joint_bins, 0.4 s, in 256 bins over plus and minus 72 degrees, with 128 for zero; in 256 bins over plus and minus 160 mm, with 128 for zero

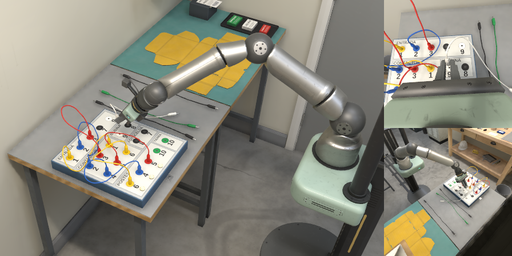R joints -2 57 40 73 99 -40 72, 771 258 119, 65 2 -76, 3 -100 1, 10. Torso joints 493. Camera 0 1363 1284, 30 -68 -67, -89 -45 6

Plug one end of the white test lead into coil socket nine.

124 129 117 136 105 138 157 0 128
